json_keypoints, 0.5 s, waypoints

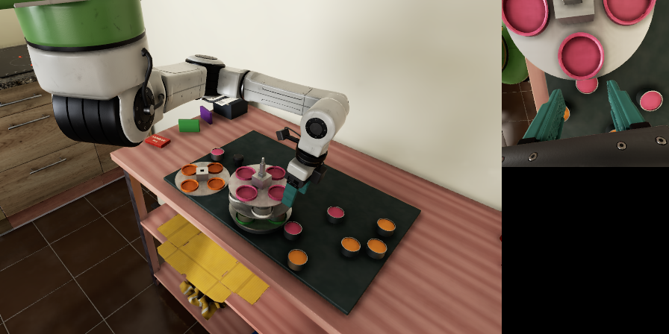R 687 -111 151, -3 17 -98, 99 12 -1, 56. Base. Camera 165 -450 684, 58 55 -59, 70 -71 2
{"arm": {"points": [689.8, -131.3, 269.4, 648.9, -115.0, 151.4, 724.5, -106.0, 151.0]}, "base": [0.0, 0.0, 0.000]}

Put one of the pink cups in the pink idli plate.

{"arm": {"points": [695.6, -172.1, 188.8, 650.1, -138.0, 76.4, 724.7, -122.8, 76.6]}, "base": [0.0, 0.1, 0.000]}
